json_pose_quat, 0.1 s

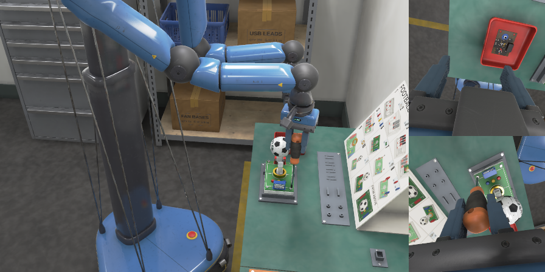R 552 151 209, 0 0 -100, -93 -36 0, 33. L 342 408 116, 0 0 -100, 59 -81 0, 84. Base. Camera 1123 -775 1045, -57 56 -60, 72 70 -3
{"right": {"position": [0.552, 0.151, 0.209], "rotation": [0.000, 0.826, -0.564, 0.000], "gripper": 0.033}, "left": {"position": [0.342, 0.408, 0.116], "rotation": [0.000, 0.951, 0.308, 0.002], "gripper": 0.084}, "base": [0.000, 0.000, 0.000]}

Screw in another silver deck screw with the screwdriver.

{"right": {"position": [0.552, 0.151, 0.210], "rotation": [0.000, 0.941, -0.339, 0.000], "gripper": 0.000}}
